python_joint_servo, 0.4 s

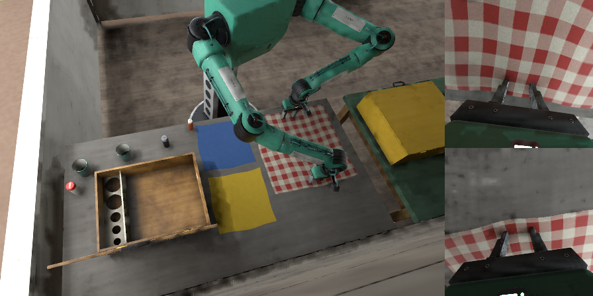R joints 77 8 -97 52 85 -76 66, 726 -45 13, 0 0 -100, -35 -94 0, 45. L joints 85 27 -117 123 69 -68 81, 389 78 14, 0 0 -100, -35 -94 0, 45. Torso joints 647. Base. Camera 791 -681 1092, -35 30 -89, 56 83 6
right.servo_j([1.349, 0.142, -1.689, 0.914, 1.484, -1.319, 1.150])
right.gripper.move(0.045)
left.servo_j([1.485, 0.472, -2.047, 2.144, 1.205, -1.191, 1.406])
left.gripper.move(0.045)
torso.move(0.647)
base.move(0.000, 0.000, 0.000)

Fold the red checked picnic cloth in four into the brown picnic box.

right.servo_j([1.345, 0.139, -1.690, 0.907, 1.483, -1.316, 1.146])
right.gripper.move(0.040)
left.servo_j([1.479, 0.470, -2.050, 2.140, 1.200, -1.188, 1.407])
left.gripper.move(0.040)
